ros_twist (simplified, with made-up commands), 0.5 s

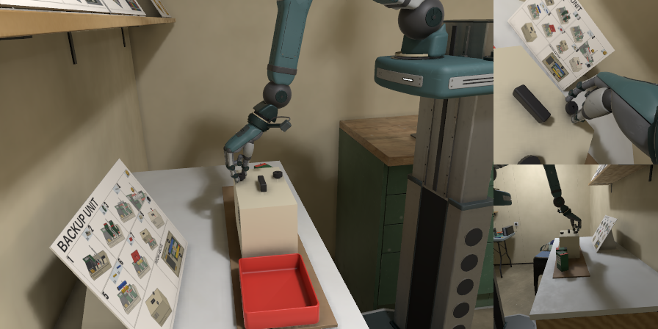R 585 18 186, 0 -2 -100, 100 4 0, 3, tips -1 34 125, 30 60 126, 6 43 70. Camera 785 1007 587, -20 -92 -35, -97 23 -5

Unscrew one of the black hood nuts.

twist: {linear: {x: 0.000, y: 0.000, z: 0.000}, angular: {x: 0.00, y: 0.00, z: 0.00}}
gripper: {position: 0.012}
thumb: {thumb_x: 0.035, thumb_y: -0.009, thumb_z: -0.001}
index: {index_x: -0.032, index_y: 0.007, index_z: -0.001}
middle: {middle_x: 0.000, middle_y: 0.000, middle_z: 0.000}
